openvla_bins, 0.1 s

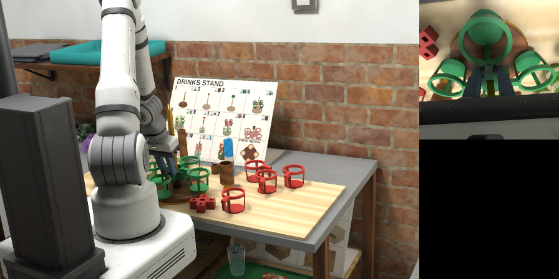R -123 93 1671, 23 80 56, -86 -11 50, 23. Camera 714, -8 -94 -32

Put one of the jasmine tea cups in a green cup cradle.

128 125 127 128 128 128 53
